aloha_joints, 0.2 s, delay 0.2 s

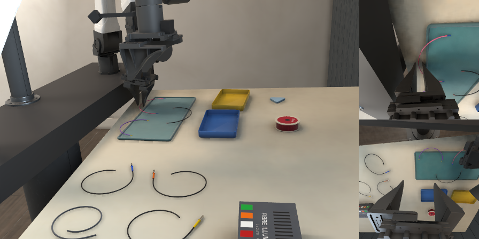R joints 46 31 72 78 91 48, 300 -12 166, 1 -3 -100, 5 100 -3, 75. L joints 34 6 144 33 77 -49, 209 194 16, -16 -15 -97, 98 11 -18, 15. Camera 661 -813 380, -30 88 -36, 95 29 -7
[0.595, 0.104, 2.505, 0.582, 1.352, -0.854, 0.20, 0.800, 0.535, 1.264, 1.358, 1.593, 0.846, 1.00]

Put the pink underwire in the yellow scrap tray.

[0.595, 0.110, 2.510, 0.567, 1.356, -0.855, 0.16, 0.800, 0.535, 1.264, 1.358, 1.593, 0.846, 1.00]
